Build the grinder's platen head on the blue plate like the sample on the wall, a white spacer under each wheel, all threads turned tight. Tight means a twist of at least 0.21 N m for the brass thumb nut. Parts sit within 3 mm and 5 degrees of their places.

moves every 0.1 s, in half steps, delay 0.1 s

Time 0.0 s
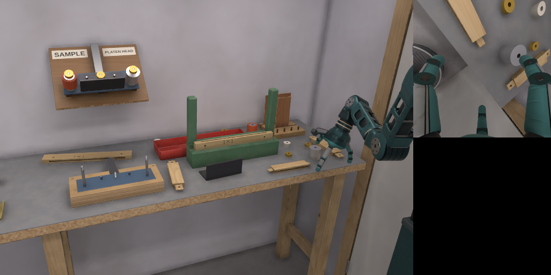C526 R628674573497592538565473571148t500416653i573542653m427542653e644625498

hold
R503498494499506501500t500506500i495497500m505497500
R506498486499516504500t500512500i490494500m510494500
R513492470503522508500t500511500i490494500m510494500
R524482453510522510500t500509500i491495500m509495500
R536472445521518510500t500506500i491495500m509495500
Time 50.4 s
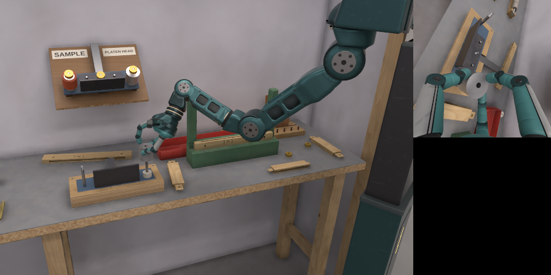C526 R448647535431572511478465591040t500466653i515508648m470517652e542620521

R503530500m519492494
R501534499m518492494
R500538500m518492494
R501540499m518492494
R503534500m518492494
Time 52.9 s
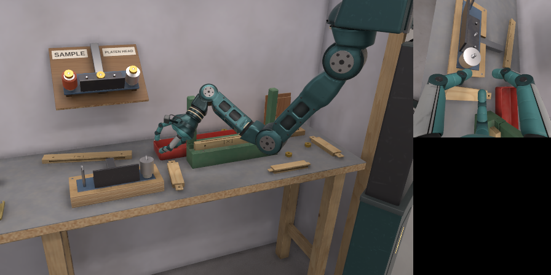C526 R471648544433572519511484598046t500469653i527515653m472516653e562634520

R596476537476544510500t500501500i499499500m502499500
R596478540477546508500m502499500
R596482543480548511500
R595488544482548513500
R596494546482548513500
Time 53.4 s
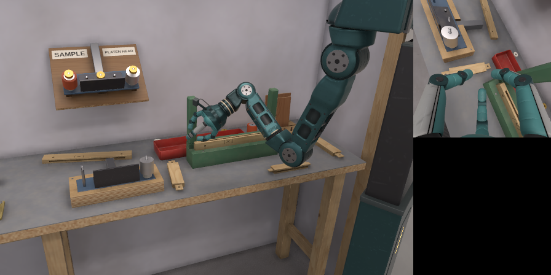C526 R497642555437570533552507585042t500470653i525514653m475515652e582642514

R595498547484550513500
R595504547486550511500
R596508548487550510500
R597510547489550511500
R599512543489550511500
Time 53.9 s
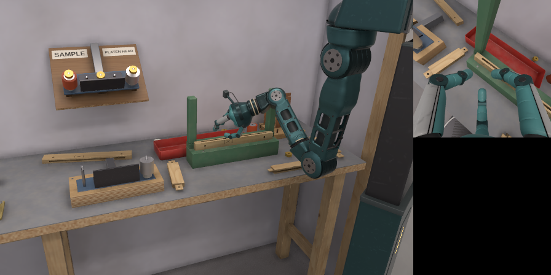C526 R524643568448570550583526550042t500470653i525514653m475515652e596644501

R600514539487550510500
R603514539487548510500
R605514537487548510500
R603514536487548510500
R603516536487548510500
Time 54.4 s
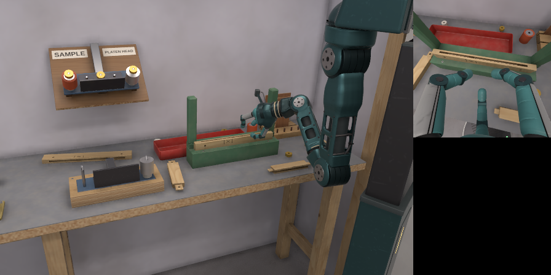C526 R553647578466572560592539506042t500470653i525514653m475515652e600644488

R603518536486548508500
R602520537483548508500
R600524539482548510500
R595528539477548508500
R586534539473546507500
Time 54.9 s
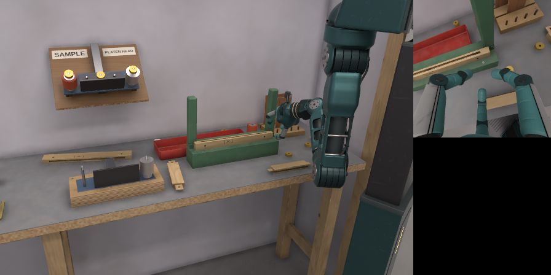C526 R581653588485580558579545459042t500470653i525514653m475515652e597644489

R572540541469544506500
R556544540462540504500
R539548540456536501500
R525552537452532500500
R511552531453524498500
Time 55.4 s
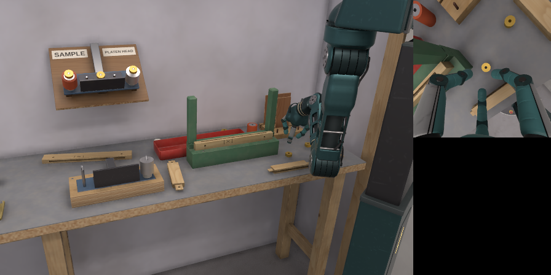C526 R596666598498596527556524421042t500470653i525514653m475515652e599644509

R501548527456518498500
R497538520467512498500
R496530513479506499500
R496522504489502500500
R499512501
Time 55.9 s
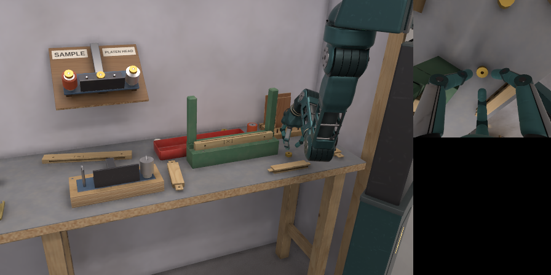C526 R595676601500600500548499412042t500470653i525514653m475515652e599641524

R500504500
hold
hold
R500514497
R500526497
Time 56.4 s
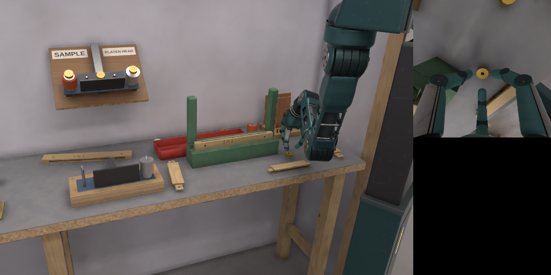C526 R595678601500600500548500412042t500470653i525514653m475515652e599641523

R500532497
R501532499
R501526499
R500518500t500504500i497498500m502499500
R500514500t500509500i492496500m507496500
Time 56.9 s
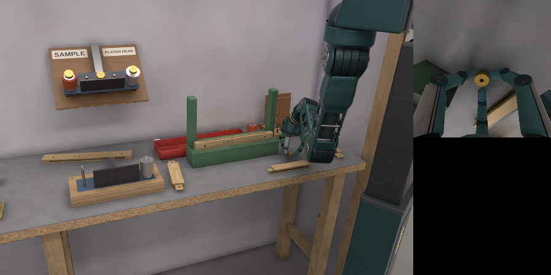C526 R596685601500600500548500412041t500471653i525514653m475514652e599641521

R500508500t500502499i498499499m502499499
R500504500t500505498i493496497m507496497
Rt500504500i497498500m503498500
Rt500503501
Rt500499501i501501501m499501501
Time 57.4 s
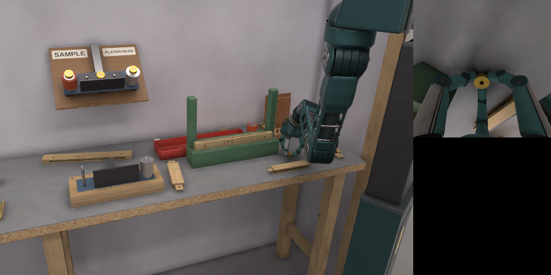C526 R596686601500600500548500412027t500479653i518511652m481511652e599642521

Rt500503498i495497497m505497497
Rt500507496i490494494m510494495
Rt500509495i488493493m511493494
Rt500508496i490494495m510494495
hold
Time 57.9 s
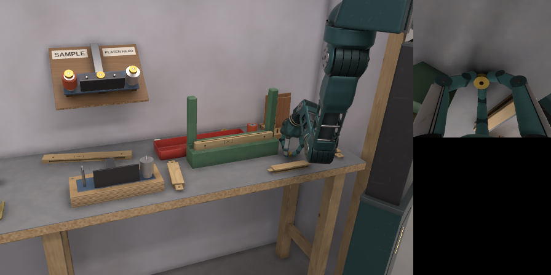C526 R596686601500600500548500412024t500479651i517510651m482510651e599642521

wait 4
R500498500
R500486500
R500472500
R499456499508496500500
R497444497517488500500
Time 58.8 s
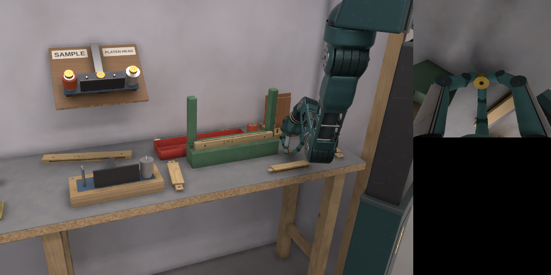C526 R595681601500600503549502413024t500479651i517510651m482510651e599642521

R492436491528478500500
R482434487537470500500
R463438483538464499500
R445446479537458497500
R432456474534454494500
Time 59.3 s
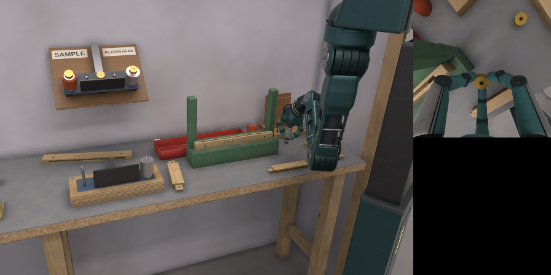C526 R588664598496594534572526436024t500479651i517510651m482510651e599644509

R425464473531454494500
R425472473527458496500
R432478474525462497500
R445484479521470499500
R460488486517480500500
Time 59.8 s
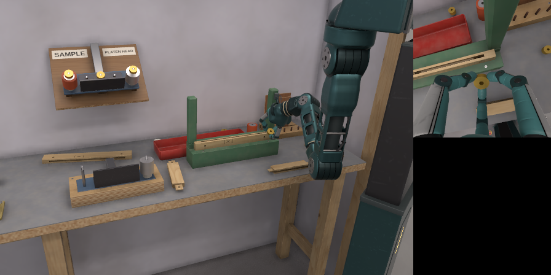C526 R569656592484583553590534474024t500479651i517510651m482510651e598644498

R479494493510488501500
R493498499
hold
hold
Ri491494496m509493495
B502500506
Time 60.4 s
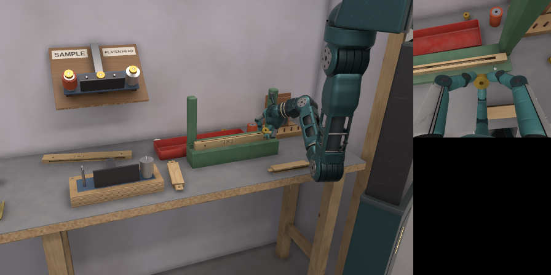C526 R566655591480581556591536481024t500479651i517510651m482510651e598644497

B504500516
Ri491493496m509493496 B507500529
Ri491493496m509493496 B510500540
R497500500i491493495m509493495 B513501550
R496500499i491493495m509493495 B516501559
